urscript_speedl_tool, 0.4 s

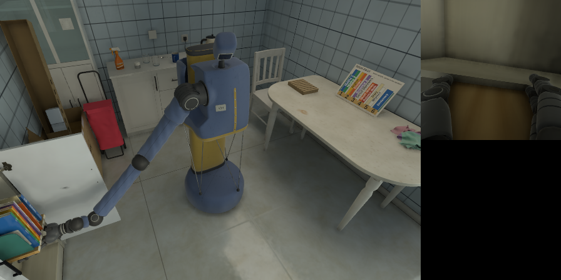R -992 1210 569, -92 0 -40, 40 8 -91, 152, tips 0 -92 177, 15 90 178, -15 89 179. Base. Camera 1754, 1 64 77, 100 -1 0

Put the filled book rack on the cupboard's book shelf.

speedl(in_tool([0.041, 0.004, -0.019, -0.07, 0.57, -0.06]), a=5)
rq_move(0)
set_thumb([0.000, 0.000, 0.000])
set_index([0.000, 0.000, 0.000])
set_middle([0.000, 0.004, 0.000])
set_base([0.000, 0.000, 0.000])
